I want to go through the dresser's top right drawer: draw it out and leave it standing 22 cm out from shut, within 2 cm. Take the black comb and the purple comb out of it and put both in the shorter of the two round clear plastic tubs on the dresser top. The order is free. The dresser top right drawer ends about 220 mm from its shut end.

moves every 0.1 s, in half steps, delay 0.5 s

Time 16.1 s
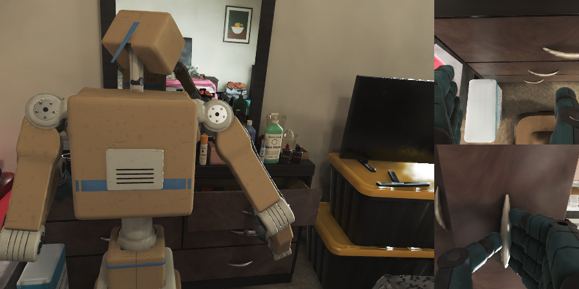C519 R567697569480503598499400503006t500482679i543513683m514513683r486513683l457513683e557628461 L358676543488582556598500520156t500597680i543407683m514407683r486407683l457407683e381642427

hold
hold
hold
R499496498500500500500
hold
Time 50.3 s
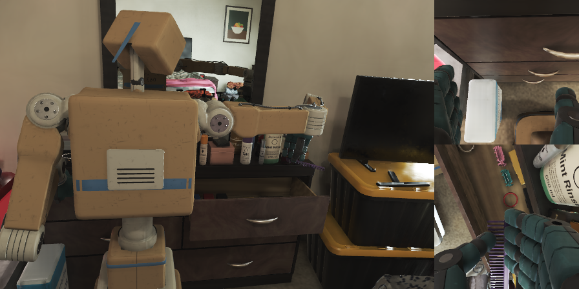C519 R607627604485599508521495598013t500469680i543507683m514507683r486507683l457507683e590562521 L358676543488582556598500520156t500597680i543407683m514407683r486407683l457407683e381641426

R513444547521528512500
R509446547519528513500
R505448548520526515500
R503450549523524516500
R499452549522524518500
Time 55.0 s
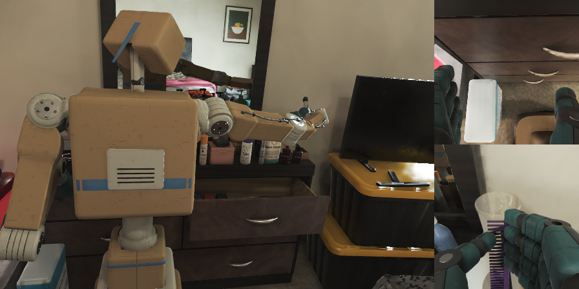C519 R611607667475535590596501526013t500469680i543507683m514507683r486507683l457507683e579580540 L358676543488582556598500520156t500597680i543407683m514407683r486407683l457407683e381641426

Rt500496500i500523500m500521500r500521500l500521500
Rt500492501r500517500l500516500
Rt500492502i500514500m500514500r500514500l500514500
Rt500495501
hold
R497490495t500499500
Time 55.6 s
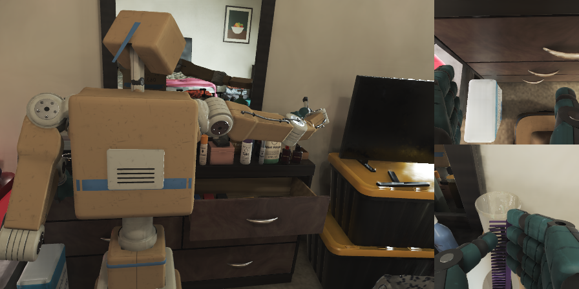C519 R611607667475535590596502526021t500472679i543519684m514519684r486519684l457519684e579580540 L358676543488582556598500520156t500597680i543407683m514407683r486407683l457407683e381641426

R498468490
R498442486
R499420483
R499410483
R498406486
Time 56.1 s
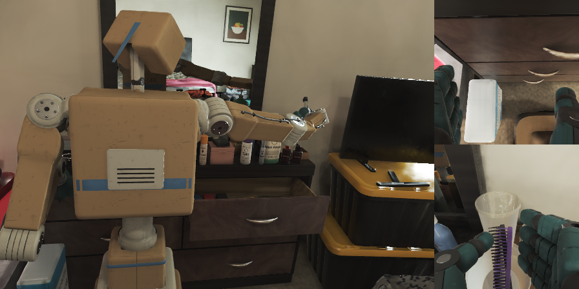C519 R611606667475535590596502526042t500465680i543532684m514532684r486532684l457532684e579580540 L358676543488582556598500520156t500597680i543407683m514407683r486407683l457407683e381641426

R499412487
R498420490
R497434493
R497460495
hold
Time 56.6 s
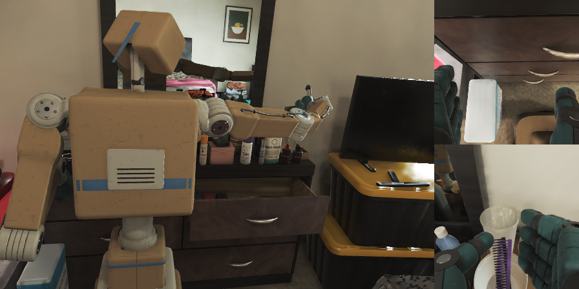C519 R612587664475536590597501526042t500465680i543532684m514532684r486532684l457532684e583571535 L358676543488582556598500520156t500597680i543407683m514407683r486407683l457407683e381641426

hold
hold
hold
hold
hold
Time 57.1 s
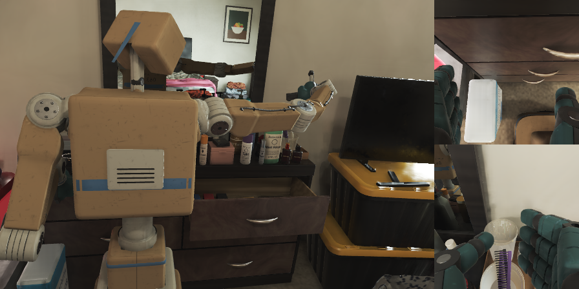C519 R612574664475536590597501526042t500465680i543532684m514532684r486532684l457532684e583565536 L358676543488582556598500520156t500597680i543407683m514407683r486407683l457407683e381641426

hold
hold
hold
hold
hold
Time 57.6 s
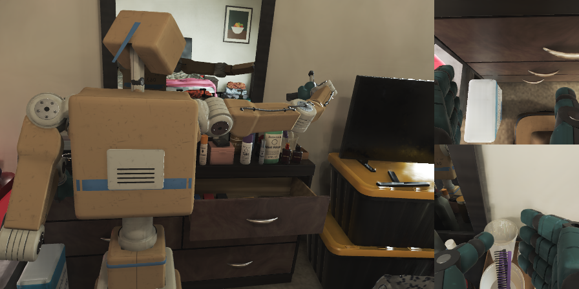C519 R612574664475535590597501526042t500465680i543532684m514532684r486532684l457532684e583565536 L358676543488582556598500520156t500597680i543407683m514407683r486407683l457407683e381641426

hold
hold
hold
hold
hold
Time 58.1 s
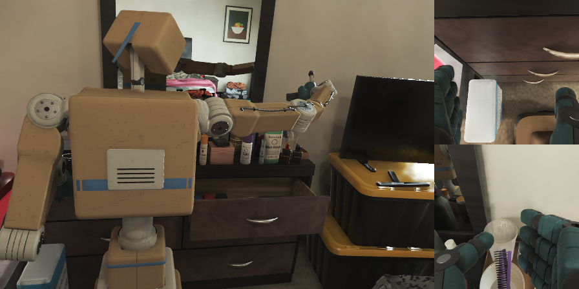C519 R612574664475535590597501526042t500465680i543532684m514532684r486532684l457532684e583565536 L358676543488582556598500520156t500597680i543407683m514407683r486407683l457407683e381641426

done
